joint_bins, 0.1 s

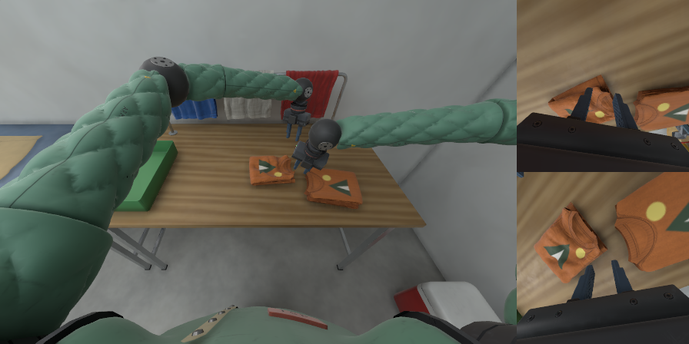R joints 100 54 -111 133 -111 68 109, 621 -171 127, 29 11 -95, -39 -89 -22, 32. L joints 96 4 -107 70 -72 83 26, 836 -169 124, -16 6 -99, -59 -81 5, 38. Torso joints 650. Base. Head 0 46. Camera 145 -5 610, 69 0 -73, 0 -100 0

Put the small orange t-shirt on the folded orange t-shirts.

127 127 129 128 127 130 134 87 127 130 130 129 128 129 117 97 128 128 128 128 128 128
